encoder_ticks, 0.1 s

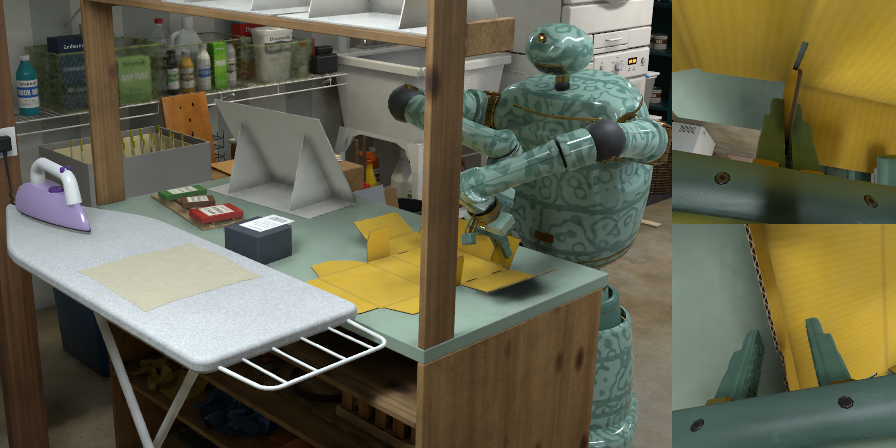R joints 117 9 -103 118 -140 90 -1, 456 41 879, 44 14 -89, 90 -5 44, 38. L joints 119 17 -124 72 -81 114 1, 503 143 868, -55 3 -83, -6 -100 1, 2. Torso joints 203. Base. Camera 2170 1444 1614, -63 -71 -31, -75 66 0
3376,2151,871,3393,456,3075,2031,38,3405,2247,636,2870,1121,3345,2058,2,203,0,0,2048

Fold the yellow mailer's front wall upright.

3364,2151,860,3382,447,3064,2031,30,3404,2246,636,2869,1123,3348,2055,0,203,0,0,2048
